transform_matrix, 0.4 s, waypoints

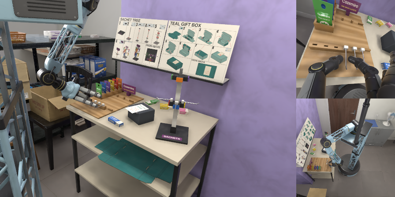R 240 478 58, 74 19 -65, 44 -86 25, 13, tips 0 -19 176, 30 124 157, 0 17 178, -30 124 157. Base. Camera 111 -694 552, 39 84 -37, 92 -39 7
matrix: 0.512 0.439 0.738 0.240 0.469 -0.863 0.188 0.478 0.720 0.250 -0.648 0.058; gripper: 0.013; thumb: 0.000 -0.019 0.176; index: 0.030 0.124 0.157; middle: 0.000 0.017 0.178; ring: -0.030 0.124 0.157
base: 0.000 0.000 0.000

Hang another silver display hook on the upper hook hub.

matrix: 0.515 0.441 0.735 0.259 0.473 -0.861 0.185 0.483 0.715 0.252 -0.652 0.043; index: 0.030 0.125 0.156; ring: -0.030 0.124 0.158
